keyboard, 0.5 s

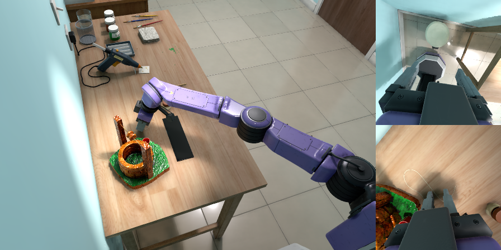R -136 854 665, -30 95 6, 21 0 98, 26. L 121 689 10, 0 100 0, -33 0 94, 94. Camera 881, 4 79 62, 100 -5 0

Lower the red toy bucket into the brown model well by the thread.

R> f2
